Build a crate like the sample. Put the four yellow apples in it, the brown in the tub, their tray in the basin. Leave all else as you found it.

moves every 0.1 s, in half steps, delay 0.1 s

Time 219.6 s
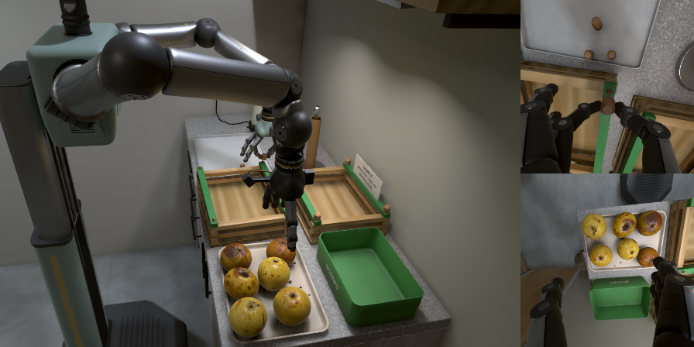C532 R521641424501600500479500598126t500425645i523574647m500574647r477574647e455548396 L514682576494600498595506532015t500518644i523422645m500486646r477422645e457581607

L494508510
L496508505
L496508502
L496508502
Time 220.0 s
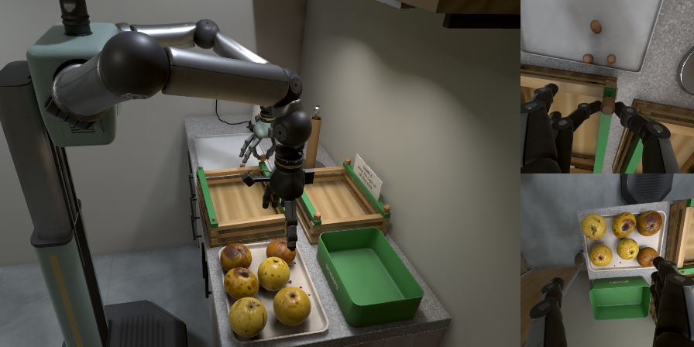C532 R521641425501600500479500598126t500425645i523574647m500574647r477574647e455548396 L514685578494600497595506532015t500518644i523422645m500486646r477422645e456583609

L496508502
L496506502
L496506502
hold
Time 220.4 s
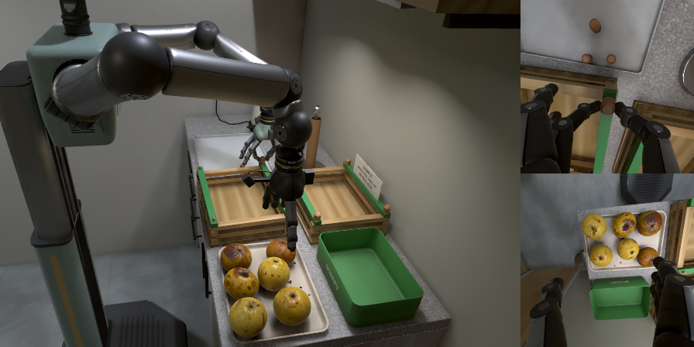C532 R521641425501600500479500598126t500425645i523574647m500574647r477574647e455548396 L514686578494600497595506532015t500518644i523422645m500486646r477422645e456584609

hold
hold
L498504501
L496510502
